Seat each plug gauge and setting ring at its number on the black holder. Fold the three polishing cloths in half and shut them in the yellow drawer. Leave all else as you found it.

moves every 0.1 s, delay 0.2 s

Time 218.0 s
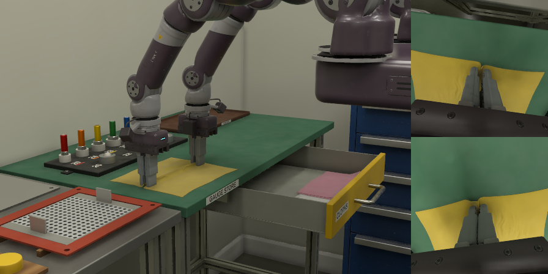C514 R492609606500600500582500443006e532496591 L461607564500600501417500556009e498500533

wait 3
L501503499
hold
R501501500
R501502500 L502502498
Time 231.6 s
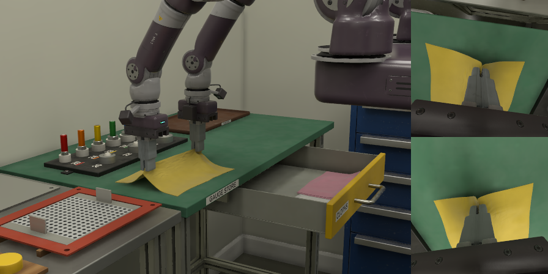C514 R492596606500600500582500443003e533483591 L461595564500600500417500556003e499488532

R501478499 L501478499
R501479500 L500478499
R501479500 L501479499
R501479500 L501479500
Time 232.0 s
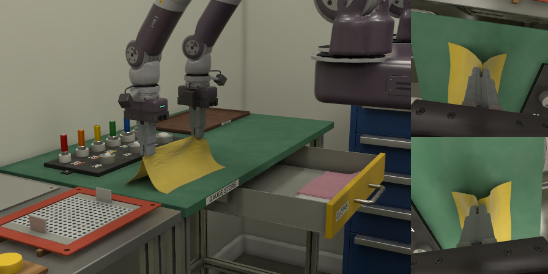C514 R492587606500600500582500443003e535476590 L461586564500600500417500556003e500480531

R501481500 L501481500
R501483499 L501483499
R501487499 L501488499
R501492500 L501492499
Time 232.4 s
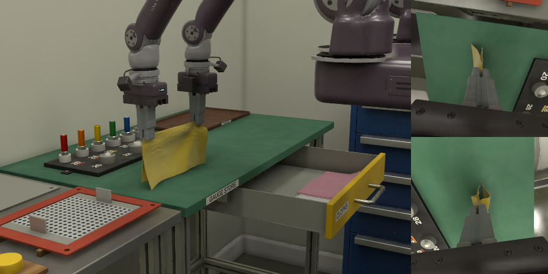C514 R492579606500600500582500443003e537469589 L461577564500600500417500556003e502474530

R501496500 L501496499
hold
hold
hold
